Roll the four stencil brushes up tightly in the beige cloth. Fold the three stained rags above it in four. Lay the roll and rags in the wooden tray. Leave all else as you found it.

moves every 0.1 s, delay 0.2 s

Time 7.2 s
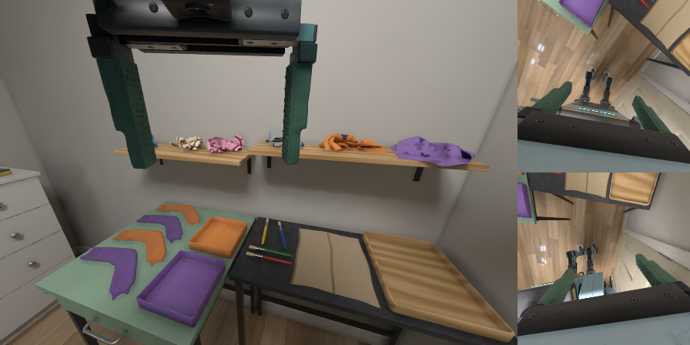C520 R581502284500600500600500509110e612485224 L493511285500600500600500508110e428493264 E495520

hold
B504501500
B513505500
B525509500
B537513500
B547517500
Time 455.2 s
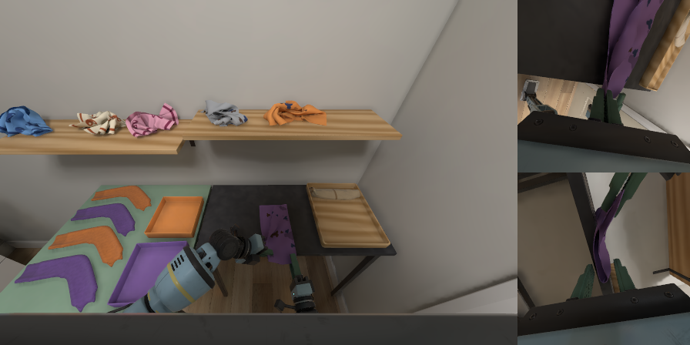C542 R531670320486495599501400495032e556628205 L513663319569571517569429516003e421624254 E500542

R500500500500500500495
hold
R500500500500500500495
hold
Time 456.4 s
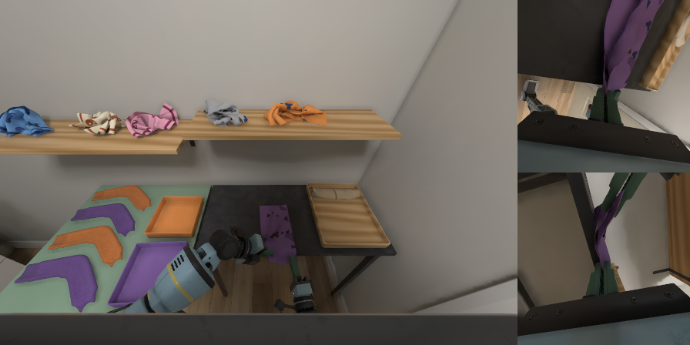C542 R531670320486494599501400495003e556628205 L513663319569571517569429516003e421624254 E500542

R500500500500500500497
hold
hold
R500500500499500500505
hold
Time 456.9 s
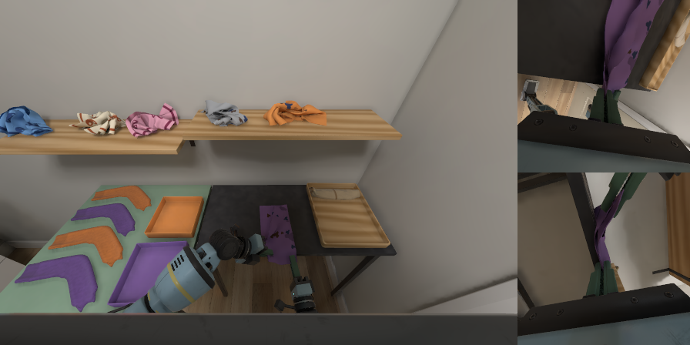C542 R531670320486494599501400494002e556628205 L513663319569571517569429516003e421624254 E500542

hold
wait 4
R501497501499498499500 L500498500500500499500
R501493501497495499500 L500496501500499499500
R501489501494491499500 L500493501500498499500
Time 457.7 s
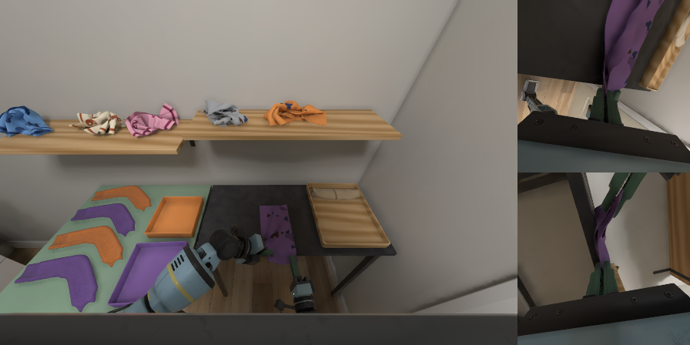C542 R531669320486495599501400495003e557628204 L513663319569571517569429516003e421624254 E500542

R500486501493488498500 L500491500500497498500
R500485500493487498500 L500491500500497498500
R500485500492488498500 L500491501501497499500
R500487501489492497500 L500492502501497499500
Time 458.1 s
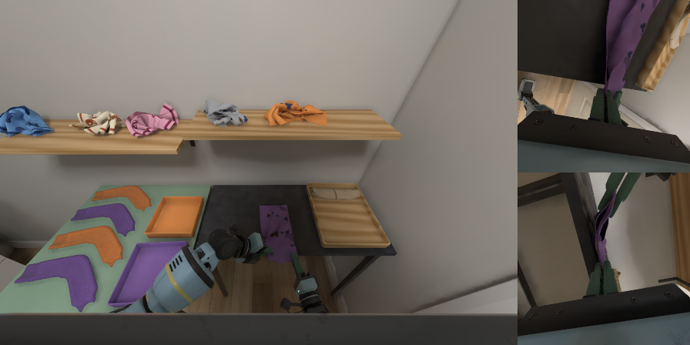C542 R531665320475503597499400503003e566627202 L513660319570569519567428518003e421624253 E500542

R500489502487496496500 L500492502500498498500
R500490502486499495500 L500493502500498499500
R500491502486500494500 L500494502500497499500
R500491502486500494500 L501493502501497499500
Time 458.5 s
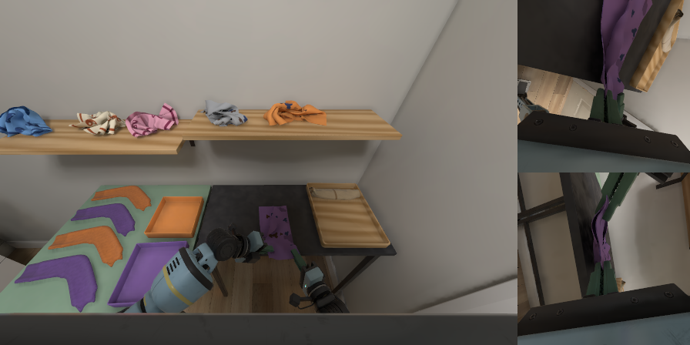C542 R531659320463522590492402520003e579626201 L513656320571567522564426520003e421625252 E500542

R501491502486500494500e493503504 L501493502501497499500
R500491502486500494500 L500494502500497499500
R500492501487500495500 L500494501500498499500
R501493501489500496500 L500494501500498499500
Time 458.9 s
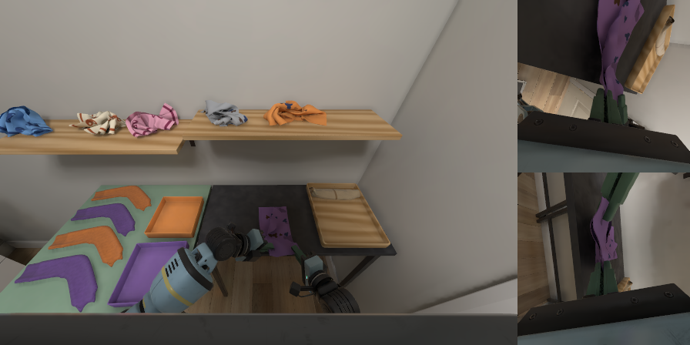C542 R531655321467543584484410540003e576627203 L513653321570566526562425522003e421625251 E500542

R500495501492500497500 L500497501
R500497500495500498500
hold
R500500500
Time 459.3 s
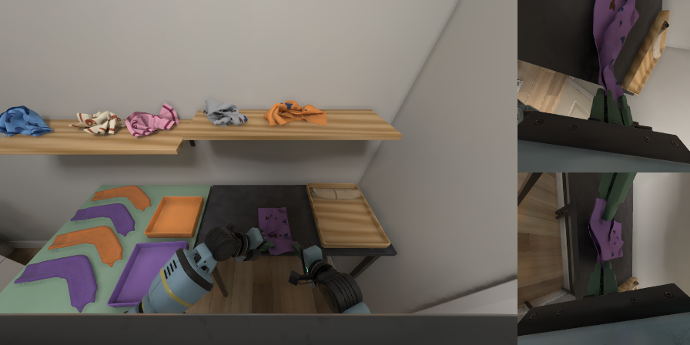C542 R532652321469556577479417552003e575628206 L513652321570566527561424524003e421625250 E500542

hold
R500499501 L500499501
R501494503501501500500 L501493503501499500500
R503487505501502500500 L503486505501498499500
R504478508501503501500 L505478508500497498500
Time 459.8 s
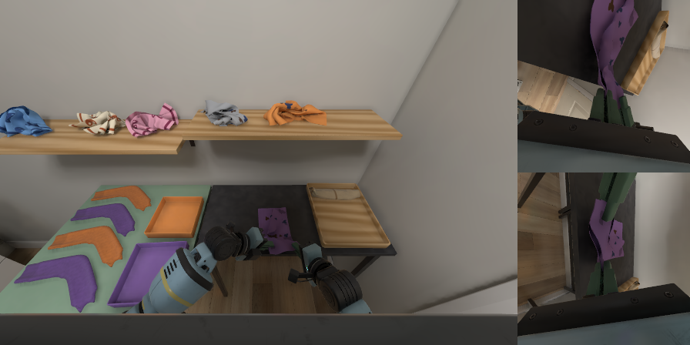C542 R532651321470557576479418553003e575628207 L513651321570565528561424524003e421625250 E500542

R505472511501503501500 L506472511500496498500
R506469513502503500500e492503513 L506469513501496499500
R506469513502504500500 L506469513501496499500
R506469513502504501500 L506469513501496498500
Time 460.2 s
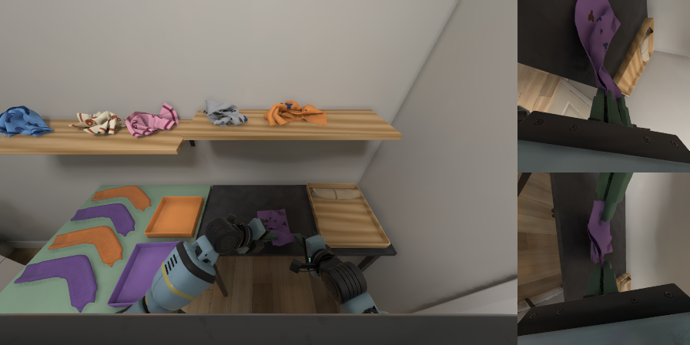C542 R534641325473556578482417553003e574629210 L515641325570564532558423526003e424625253 E500542

R506469513502504501500 L507470513501497498500
R506469513 L507470513501496499500e509494516
R505470513501503500500e492502524 L506469513501495498500
R505470514501503500500e491501525 L505469513501495498500
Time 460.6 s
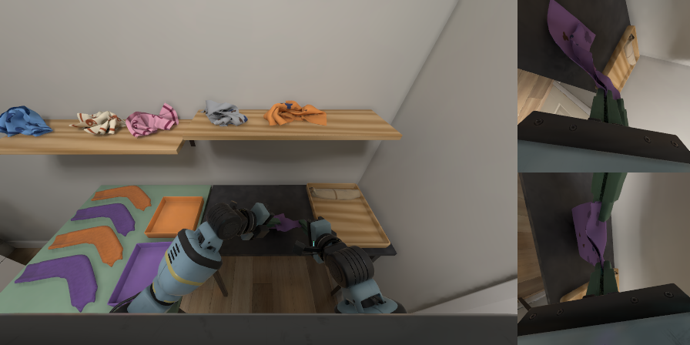C542 R537628331477553582486415551003e570630217 L518627331570562536555421528003e429623259 E500542

R505469514501502500500e493500527 L505470513501495499500
R505468514501502500500e495499529 L506469514501494499500
R505470513501502501500e495498530 L506470514501494499500
R505470513501502501500e495497530 L505470513501495498500
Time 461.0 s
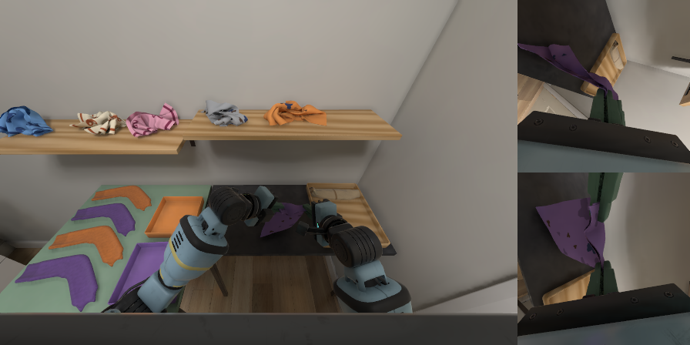C542 R539614337479552583487414550003e568630228 L520614337568560542551420531003e434621266 E500542

R505470513501502500500e495495531 L505470513501495498500
R504475511501502500500 L504475511501495499500
R503483508 L503483508
R502492504 L502491503
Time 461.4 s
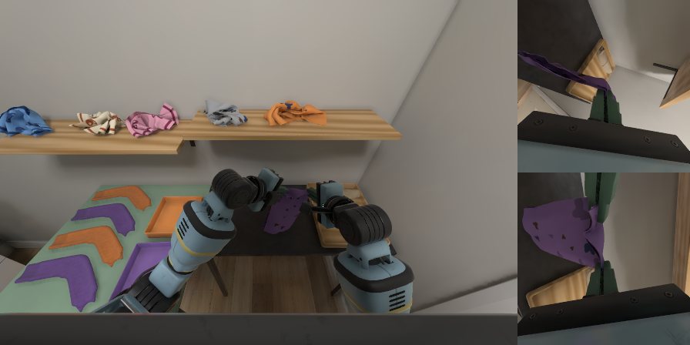C542 R541601342482550584489414549003e566629242 L523601342566557549546418534003e440616273 E500542

L500497501500499500500
hold
hold
R500499500
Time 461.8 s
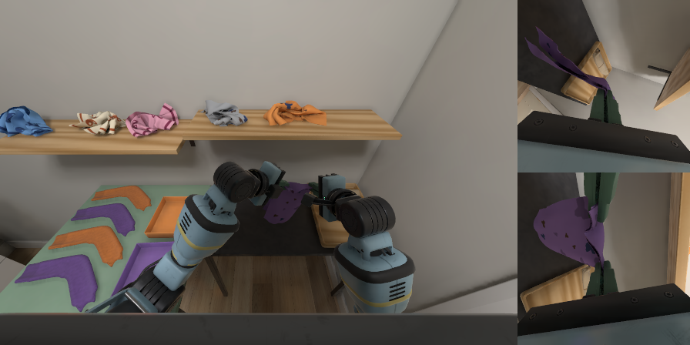C542 R542598344482550585490413549003e565628247 L523598344565557550546418535003e443614275 E500542

hold
hold
hold
hold
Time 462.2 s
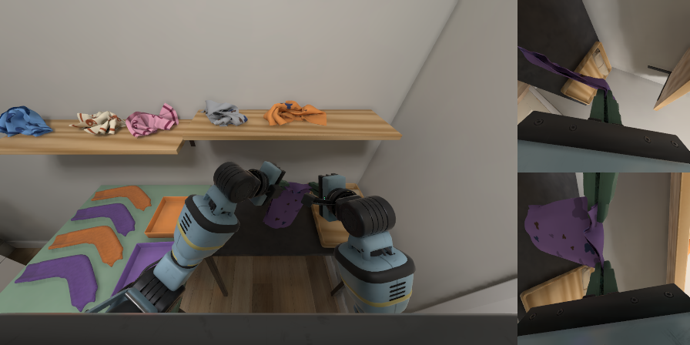C542 R542598344482550585490413549003e565628247 L523598344565557550546418535003e443614275 E500542

hold
hold
hold
hold
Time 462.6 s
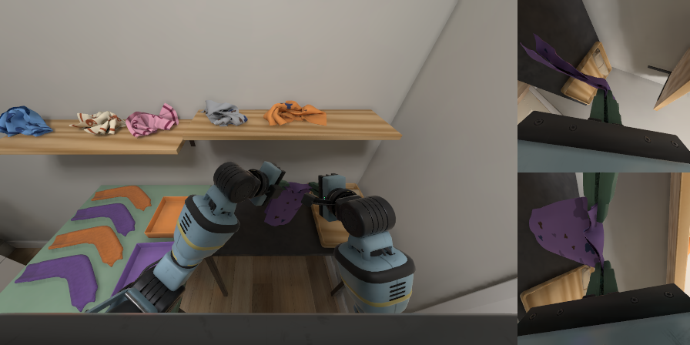C542 R542598344482550585490413549003e565628247 L523598344565557550546418535003e443614275 E500542

hold
hold
hold
hold
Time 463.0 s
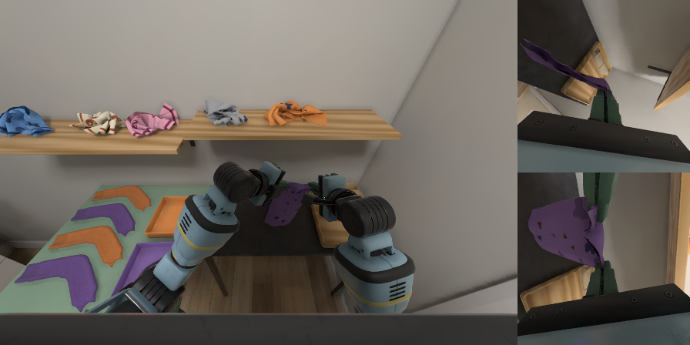C542 R542598344482550585490413549003e565628247 L523598344565557550546418535003e443614275 E500542

hold
hold
hold
hold
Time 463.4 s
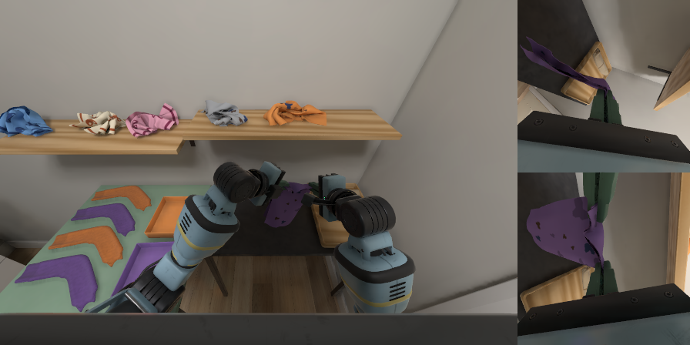C542 R542598344482550585490413549003e565628247 L523598344565557550546418535003e443614275 E500542

hold
hold
hold
hold
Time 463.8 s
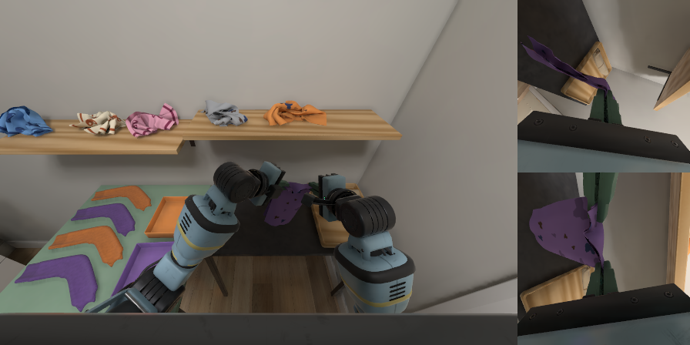C542 R542598344482550585490413549003e565628247 L523598344565557550546418535003e443614275 E500542

hold
hold
hold
hold
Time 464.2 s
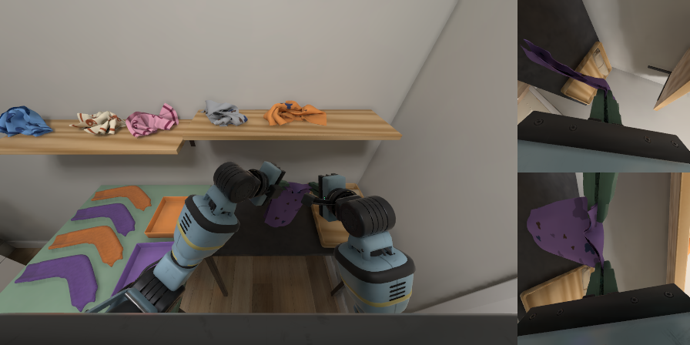C542 R542598344482550585490413549003e565628247 L523598344565557550546418535003e443614275 E500542

hold
hold
hold
hold
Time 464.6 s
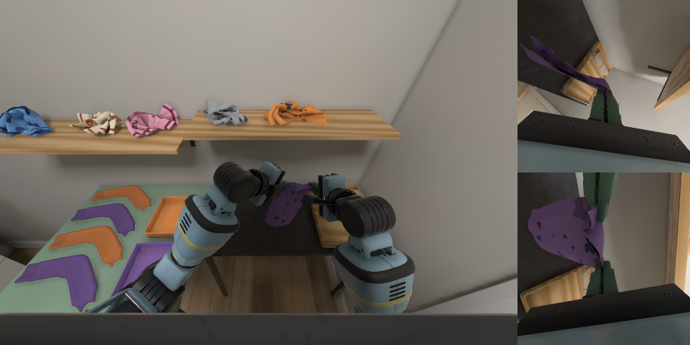C542 R542598344482550585490413549003e565628247 L523598344565557550546418535003e443614275 E500542

hold
hold
hold
hold
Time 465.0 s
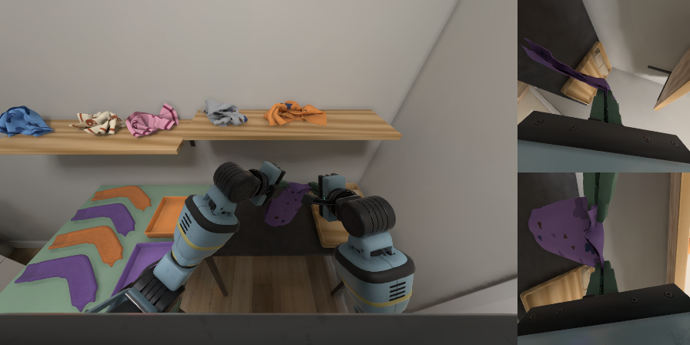C542 R542598344482550585490413549003e565628247 L523598344565557550546418535003e443614275 E500542

hold
hold
hold
hold
hold
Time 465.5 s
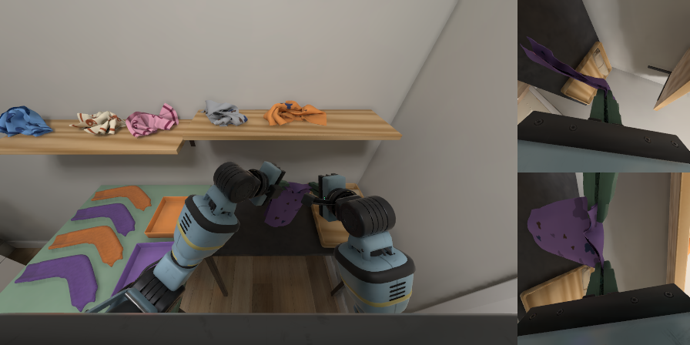C542 R542598344482550585490413549003e565628247 L523598344565557550546418535003e443614275 E500542

B500500499
B499498491
B498493475
B496489459
L503500499 B494486446
B493484437
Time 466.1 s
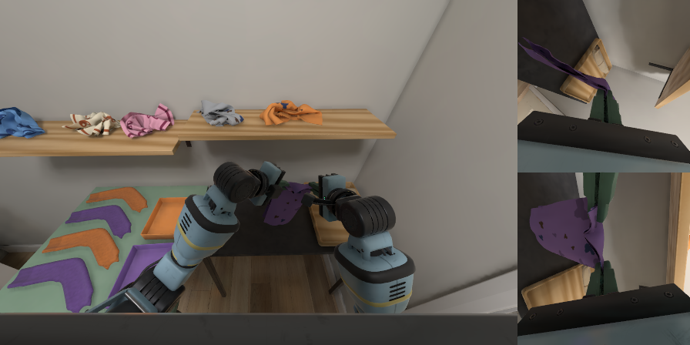C542 R542598344482550585489413549003e566628247 L523598344565557550545418535003e444614275 E500542

R500500499 B494483435
B494484437
B495486446
B496489459
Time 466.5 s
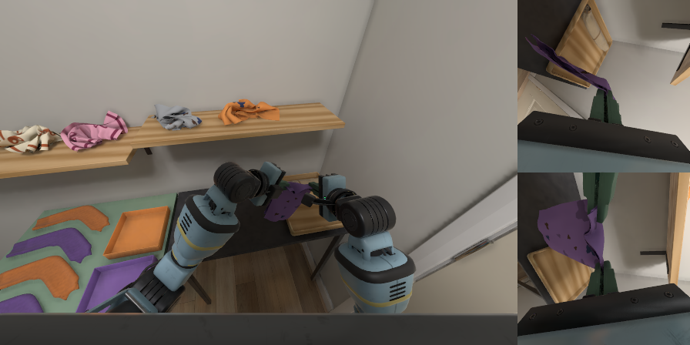C542 R542598344482550585490413549003e567628245 L523598344565557550546418535003e445614276 E500542

B497494475
R498500500500501500500 B499498490
hold
hold
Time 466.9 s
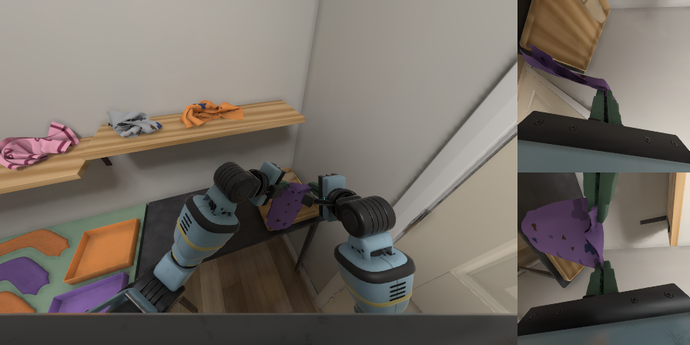C542 R542598344482550585490413549003e565628247 L523598344564558550546418535003e442614275 E500542

hold
hold
hold
hold
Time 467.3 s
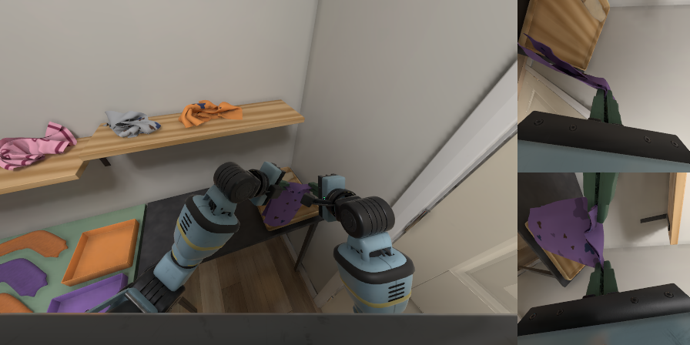C542 R542598343483550585490413549003e565628246 L523598344565557550546418535003e443614275 E500542

hold
hold
hold
hold
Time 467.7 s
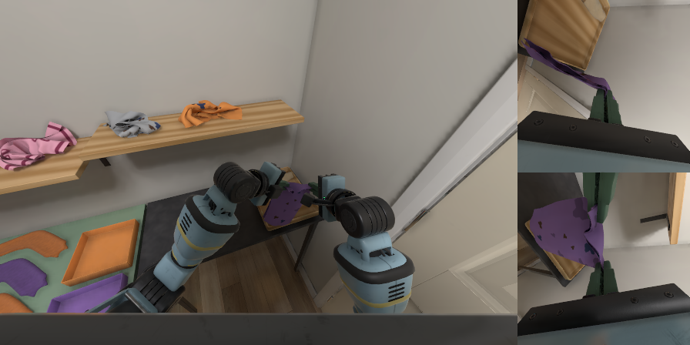C542 R542598344483550585490413549003e565628246 L523598344565557550546418535003e443614275 E500542

hold
hold
hold
hold
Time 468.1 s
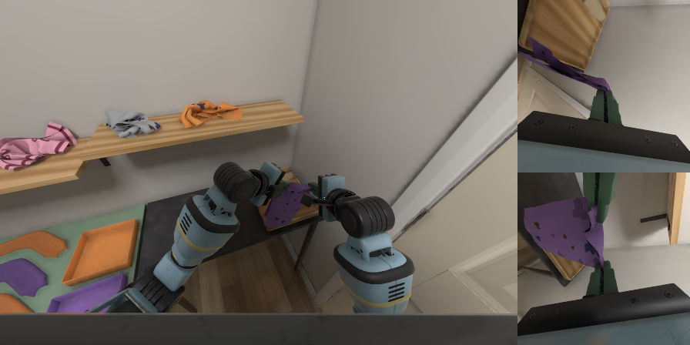C542 R542598344483550585490413549003e565628246 L523598344565557550546418535003e443614275 E500542

hold
hold
hold
hold
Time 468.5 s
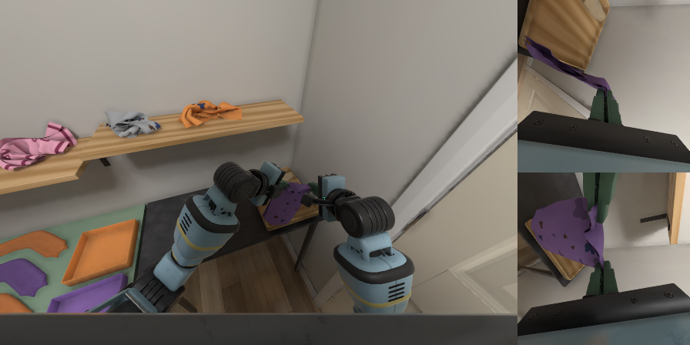C542 R542598344483550585490413549003e565628246 L523598344565557550546418535003e443614275 E500542

hold
hold
hold
hold
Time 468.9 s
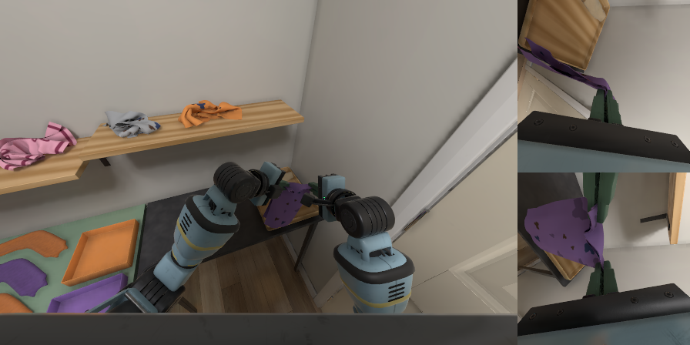C542 R542598344483550585490413549003e565628246 L523598344565557550546418535003e443614275 E500542

hold
hold
hold
hold
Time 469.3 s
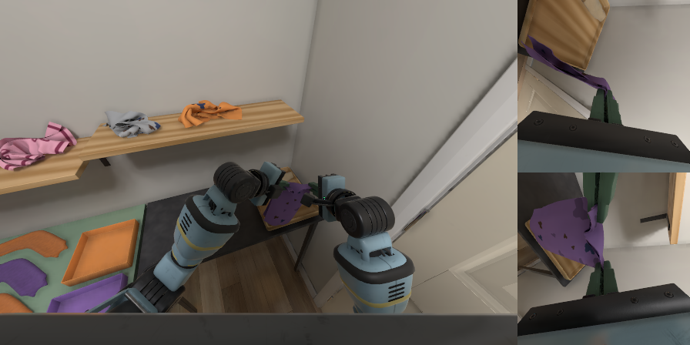C542 R542598344483550585490413549003e565628246 L523598344565557550546418535003e443614275 E500542

hold
hold
hold
hold
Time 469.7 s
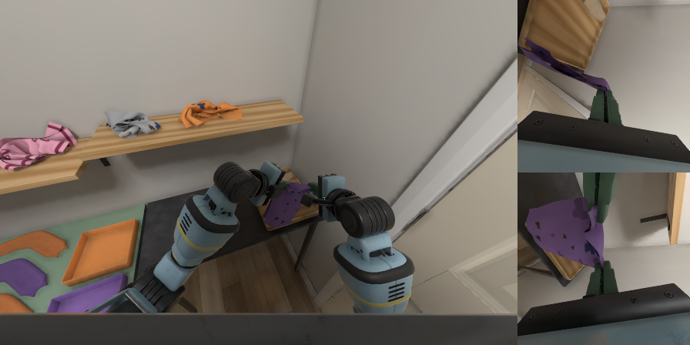C542 R542598344483550585490413549003e565628246 L523598344565557550546418535003e443614275 E500542

hold
hold
hold
hold
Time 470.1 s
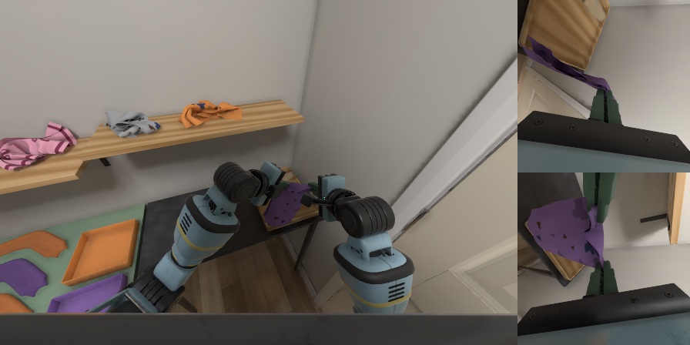C542 R542598344483550585490413549003e565628246 L523598344565557550546418535003e443614275 E500542

hold
hold
hold
hold
hold
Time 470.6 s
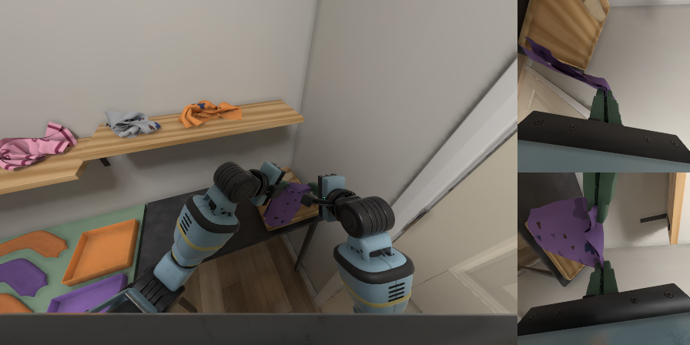C542 R542598344483550585490413549003e565628246 L523598344565557550546418535003e443614275 E500542

hold
R499500506500499500500 L499501504500499500500
R498500512500498500500 L498502509500497500500
R497501519500497500500 L497503515499495501500
R497501524500496500500 L497504519499494501500
R496501526500495500500 L497505521499494501500
